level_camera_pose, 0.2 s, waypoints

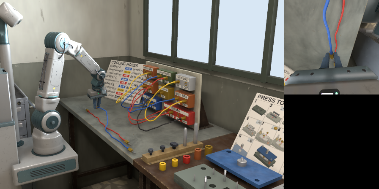R -276 546 1791, -11 96 26, -81 6 -58, 15. Base. Camera 611, 0 25 97, 100 0 0
R431636698489596526419506442015 B500500500

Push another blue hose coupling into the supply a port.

R436636699498598521416510446000
